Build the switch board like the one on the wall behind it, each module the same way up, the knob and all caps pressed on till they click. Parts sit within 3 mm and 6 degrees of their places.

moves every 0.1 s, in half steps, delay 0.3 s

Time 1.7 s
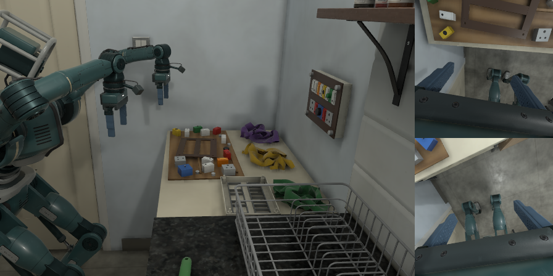C521 R426595510500600500492500400110e389553446 L450597615500600500492500400110e384557648

hold
B503498500
B510495500
B521489501
B532483501
B541478502
B548475502
B554472502
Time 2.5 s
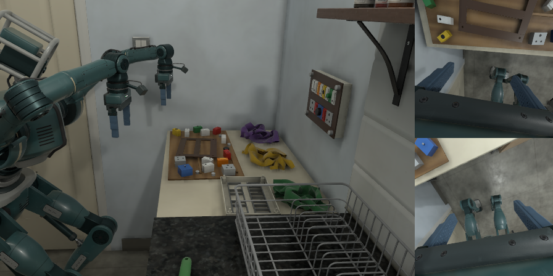C521 R431595506500600499493499400110e393553443 L455596612501600500492500400110e387557646

B558469502
B560468502
B559469502
B557470502
B553472502
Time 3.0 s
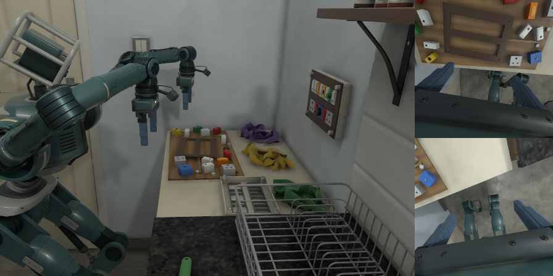C521 R458595491500600499493499400110e418553428 L481597597500600500493500400110e411557631

B547475502
B540479501
B531484501
B521489501
B510495501
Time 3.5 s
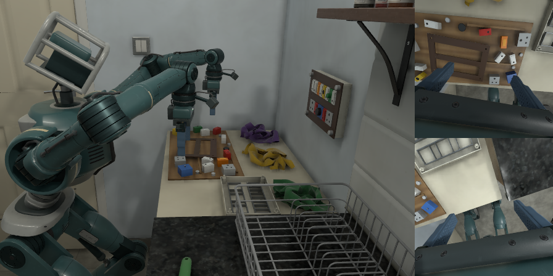C521 R485595475499600500494500400110e447553412 L507597581500600500494500400110e439557614

hold
hold
hold
hold
R498500489 L495504509500498500460
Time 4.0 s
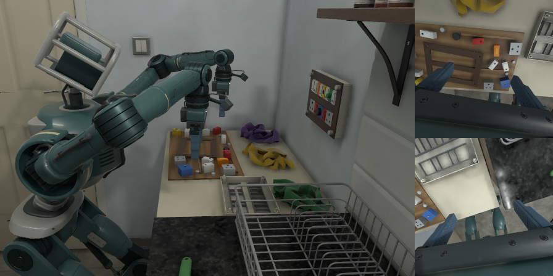C521 R493595471499600500494500400110e457553406 L514597577500600500494500400110e448557609

R495500473 L484510520500494500460
R490500447 L471518538500488500460
R488500425 L457528557500482500460
R484500411 L443536577500476500467
R483500404e451520431 L434542591499474502500
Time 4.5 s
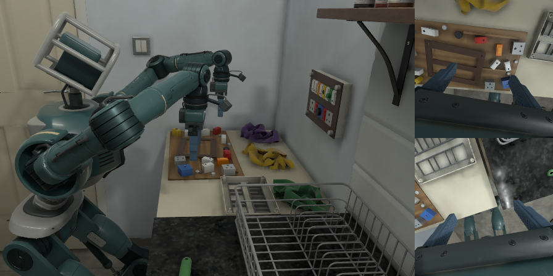C521 R492595467500600500494500400110e456553404 L512598580501600500497500400096e446558611

R481500401e446522433 L428548597499472502500
R482498399e446526439 L427548599500470500500
R482500399e446532444 L426548601502468501500e431606542
R484500406e450530451 L430546596501470503500
R488500436 L448534570501478503500
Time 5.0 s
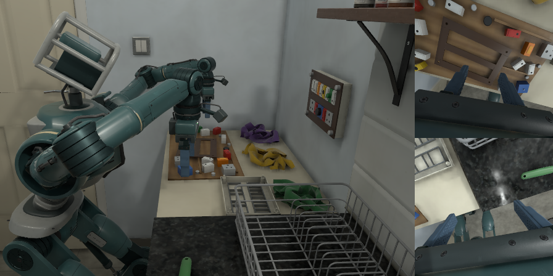C521 R487595443500600500494500400110e445559387 L496608602501600500520500402059e430573625

R495500468 L471518538502490501500
R497500484 L485510522502494501500
R499500487 L486508520499494502500
R497500486 L483508522499494502500
R499500485e493504495 L483510522500494500500e480506501
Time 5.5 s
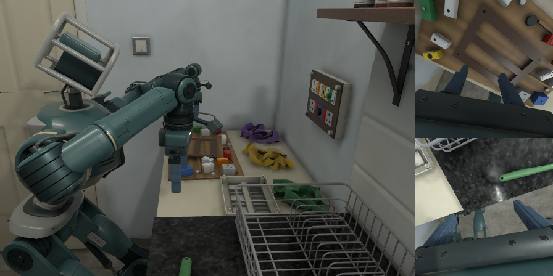C521 R484595426499600500494500400110e434565376 L483617620501600500538500407059e416594631

R499500485 L485510522502494501500
R497500484 L483510523502492501500
R497500486 L483510522500492500500
R497500486 L475514531500490500500
R497500484 L455530562500482500500
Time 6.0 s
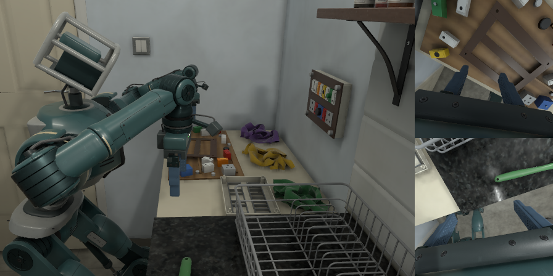C521 R484595422499600500494500400110e432567375 L479620625500600500543500410059e412597632

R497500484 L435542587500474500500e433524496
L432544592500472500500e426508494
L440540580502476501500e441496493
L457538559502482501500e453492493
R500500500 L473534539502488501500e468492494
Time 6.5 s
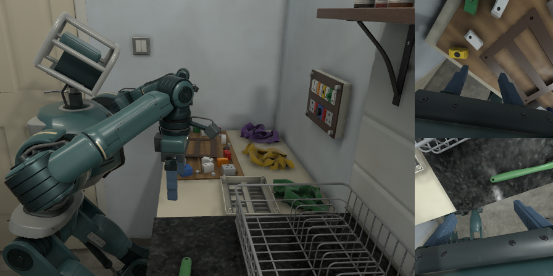C521 R483595418499600500494500400110e430568373 L468627640500600500557500418059e402602631

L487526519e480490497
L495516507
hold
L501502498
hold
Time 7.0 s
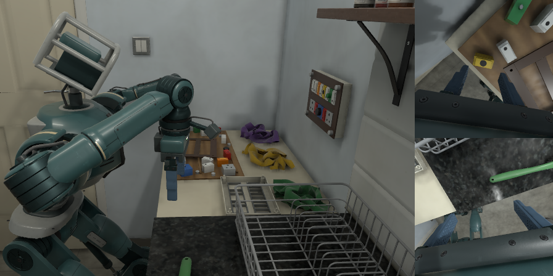C521 R483595418499600500494500400110e430568373 L460635652500600500566500425059e391600630

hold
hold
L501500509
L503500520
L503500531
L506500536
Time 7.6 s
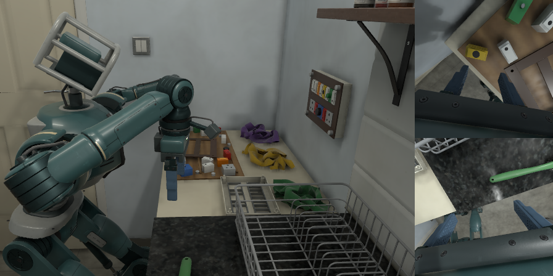C521 R483595418499600500494500400110e430568373 L460636652500600500566500425059e390599630

L503500531
L503500520
L500500511
hold
hold
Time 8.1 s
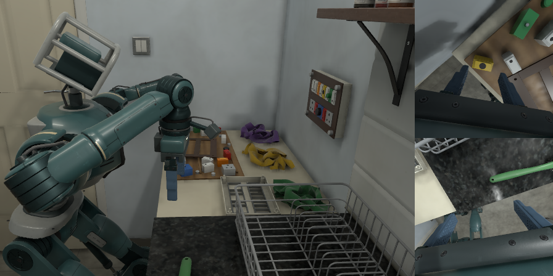C521 R483595418499600500494500400110e430568373 L461636659500600500566500425059e394598631

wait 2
L501510498500502500500
L499524497
L498540499
L497546501
L500538500
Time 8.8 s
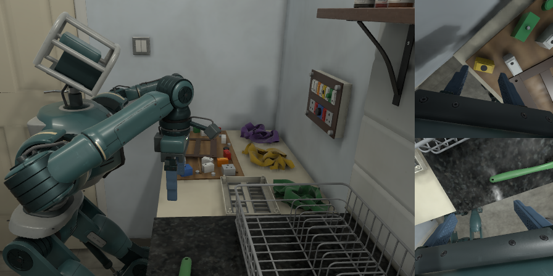C521 R483595418499600500494500400110e430568373 L461637660500600500566500425059e394598631

L500524500500502500460
L500512500500502500460
L500506500500500500460
L500502500501500498460
L501500498500500500490
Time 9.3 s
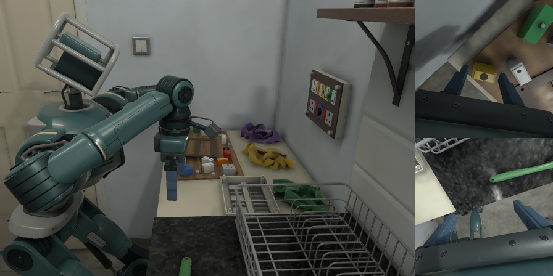C521 R483595418499600500494500400110e430568373 L461646660500600500565500424057e392598630

L500500500498500499490
L502500501498500499490
hold
hold
L500490500
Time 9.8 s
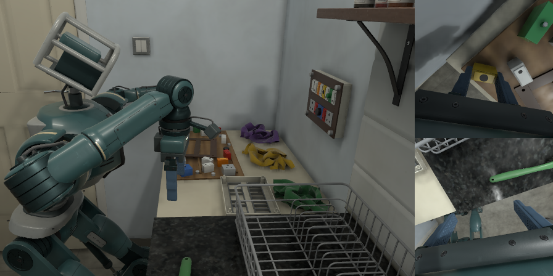C521 R483595418499600500494500400110e430568373 L461647660500600500565500424044e392598630

L500474500
L501452496
L505436491500502500500
L518438468500512500500
L531452441500524500500e520500503
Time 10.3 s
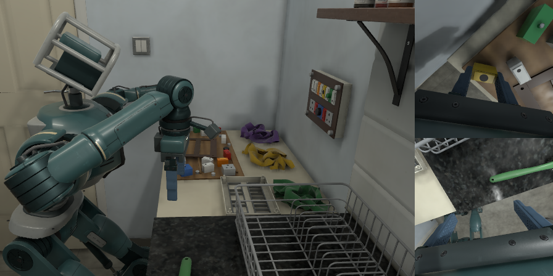C521 R483595418499600500494500400110e430568373 L461644660500600500565500424044e392598630

L546472411500536500500e526502503
L558488391500544500500e535498504
L564498381499546502500e545492504
L564500379497548501500
L564500379498548499500
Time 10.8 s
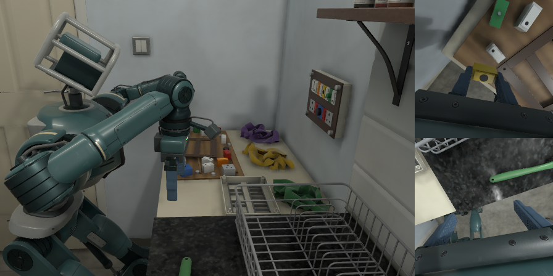C521 R483595418499600500494500400110e430569373 L467631648500600500552500415044e397598631

L563502378498548499500
L563502378498548499500
L564500379498548499500
L564500379498548499500
L564500379500548500500
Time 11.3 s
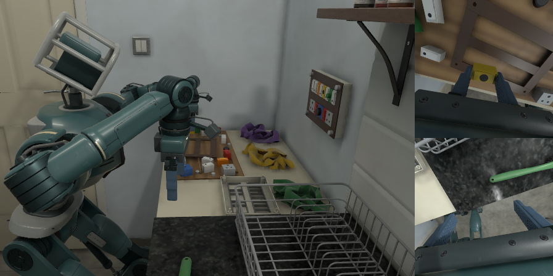C521 R483595418499600500494500400110e430568373 L483631616500600500511500401044e412595632

L563500378500548500500e601480463
L563500378498550499500e604478451
L564498379498548499500e600484443
L564500379498548499500e601488431
L563500378501548498500e595488422
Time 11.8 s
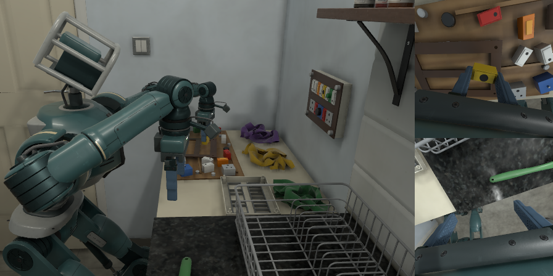C521 R483595418499600500494500400110e430568373 L500631584499600501467500405044e439591625

L563500378501548498500e590492412
L563500378498548499500e583492405
L564500381498548499500e575494396
L564500381499548497500e568494387
L564502379501548498500e556494378
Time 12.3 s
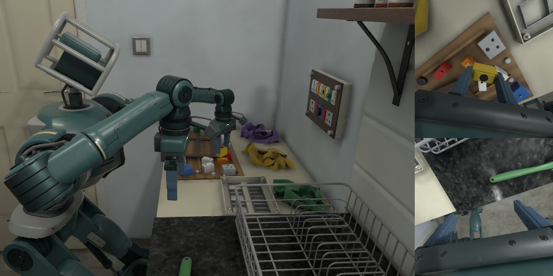C521 R483595418499600500494500400110e430568373 L516631552500600501430500429044e465587606

L563500378501548498500
L561500382498548499500
L556502395498542499500
L550508412499536497500
L537516435499526497500
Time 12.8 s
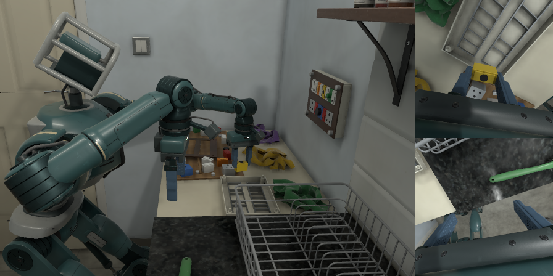C521 R483595418499600500494500400110e430568373 L532631520499600501406500466044e482585574

L524526458501518498500
L513526481
L507522494
L504512500498500499500
L502504501
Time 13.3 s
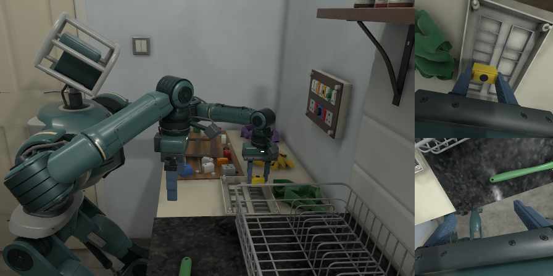C521 R483595418499600500494500400110e430568373 L543634498500600500400500495044e484587544

L499500502500500500500
hold
hold
hold
L503512499500502500500
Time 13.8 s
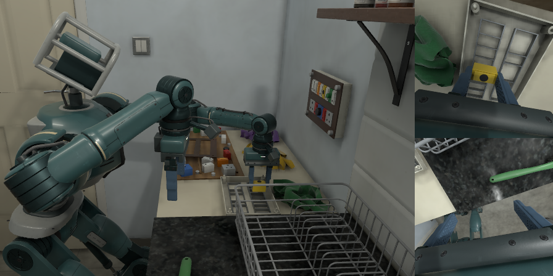C521 R483595418499600500494500400110e430568373 L544637497500600500400500496044e484589542

L505526498
L505540498
L503542499
L500536500
L499526502
L500514500
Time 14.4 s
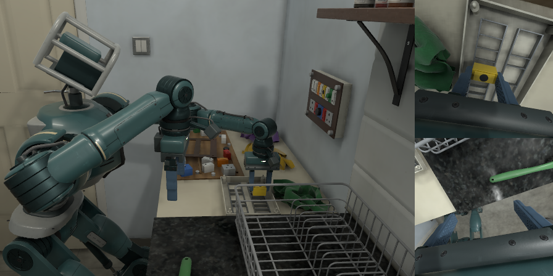C521 R483595418499600500494500400110e430568373 L545642497500600500400500497044e484592541

hold
hold
L500502500500500500511
hold
hold
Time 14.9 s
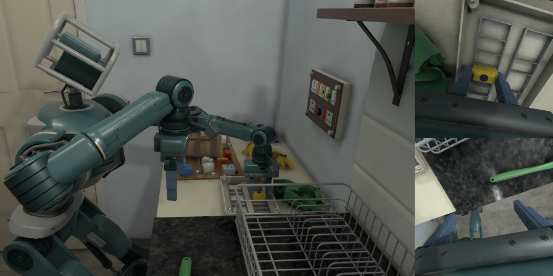C521 R483595418499600500494500400110e430568373 L545647497500600500400500497044e484595542

hold
L500494500
L500482500
L499462502
L498442506e500464504
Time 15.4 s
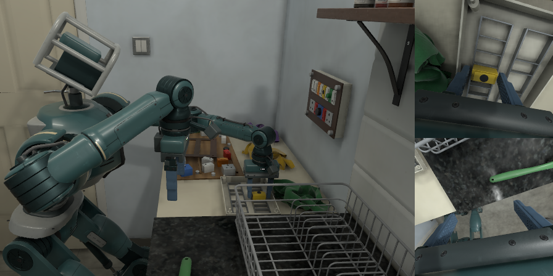C521 R483595418499600500494500400110e430568373 L545648497500600500400500497055e484595542

L492438527500498500504e503460537
L482450559
L471472596500496500500
L464488619499492502500
L460498630499492502500e473500646
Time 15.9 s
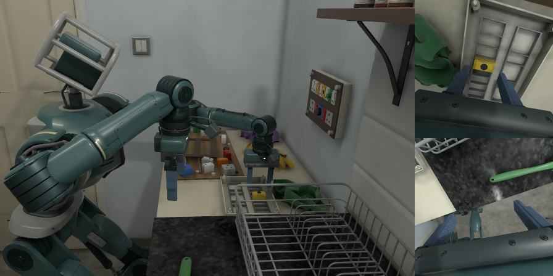C521 R483595418499600500494500400110e430568373 L544637499500600500400500497057e484588545

L457500633499492502500
L457500633500492500500
L457500633499492502500
L457502633501494503500e437506605
L457502633501494503500e433504594
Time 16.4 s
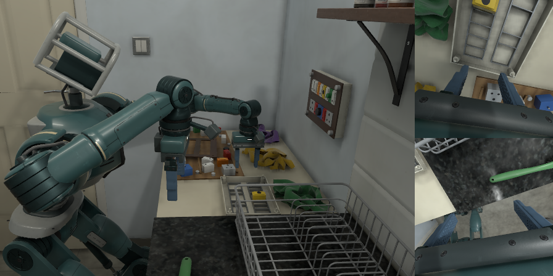C521 R483595418499600500494500400110e430568373 L535633529501600500400501491059e480587581

L458500634500492500500e430504585
L459500632500492500500e424504576
L457500631500492500500
L457500631501492503500
L457500633501492503500
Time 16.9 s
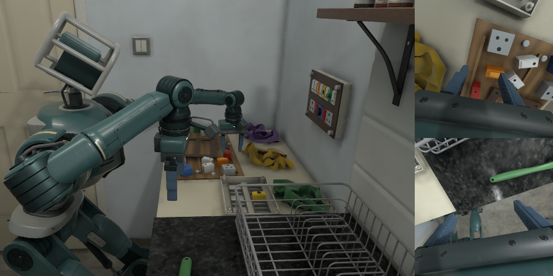C521 R483595418499600500494500400110e430568373 L524633564500600500401500484059e463589608

L457500633502492501500
L457500631500492500500
L459500632500494500500
L459500632502494501500
L457500633502492501500e451500516
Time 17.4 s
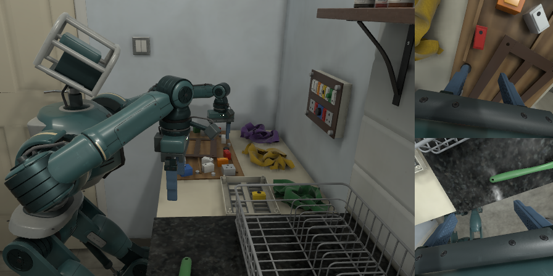C521 R483595418499600500494500400110e430569373 L513633599500600500403500477059e442591623

L458500629500492500500e459498512
L461500622500492500500e469500508
L467504605502494501500e484500503
L474510580502496501500
L484516554
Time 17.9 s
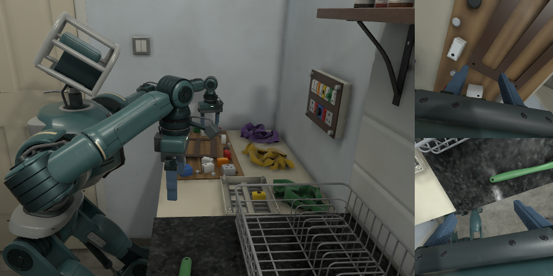C521 R483595418499600500494500400110e430568373 L502633634500600499404500471059e428593629

L492520527
L497516507
hold
hold
hold
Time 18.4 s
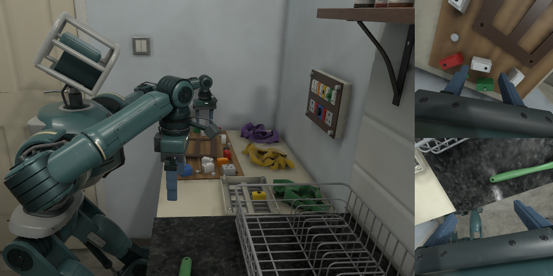C521 R483595418499600500494500400110e430568373 L496636653500600500405500468059e426593629

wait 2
L506508502
L507520503
L507534503
L506540502
L504534501
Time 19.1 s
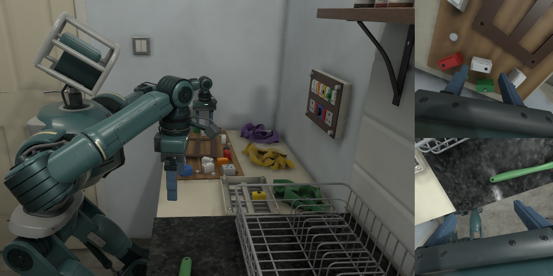C521 R483595418499600500494500400110e430568373 L497638653500600500405500468059e426593630

L502522501500500500460
L500512500501500498460
L500504500501500498460
hold
L500500500
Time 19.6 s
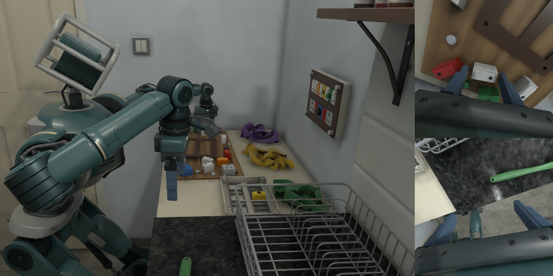C521 R483595418499600500494500400110e430568373 L498646654500600500405500468059e427594629

L500500500500500500460
L500500500500500500460
L500500500500500500490
L500500500500500500490
L500500500500500500490
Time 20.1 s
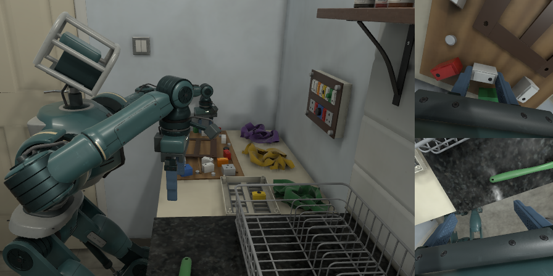C521 R483595418499600500494500400110e430568373 L498647654500600500405500468044e426595629

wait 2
L500488500
L501472498
L501448496
L504434489
L513438460499502502500
L523454427499504502500
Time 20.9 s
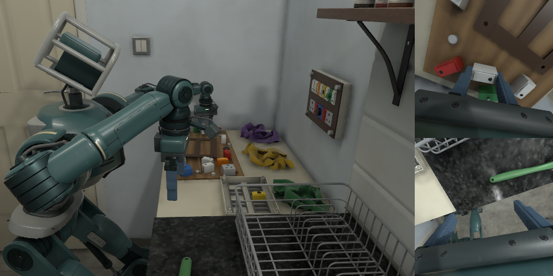C521 R483595418499600500494500400110e430568373 L498643653501600500405501468044e426594629

L534476397500506500500
L539490378500506500500
L543498369500508500500e535490487
L543500367498508499500
L543500367498508499500
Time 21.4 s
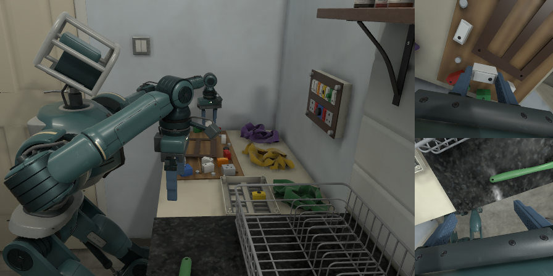C521 R483595418499600500494500400110e430568373 L503631636500600501404501471044e429592629

L541502368497508501500
L543502367497508501500
L543500367498508499500
L543500367500508500500e571488452
L543500369500506500500e572484444
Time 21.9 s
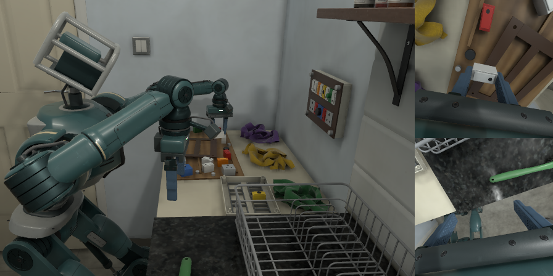C521 R483595418499600500494500400110e430568373 L514631601500600500403500478044e441591624

L543498369500506500500
L541500368500508500500
L541500368498508499500
L543500369499508497500
L543500369499508497500e561492401
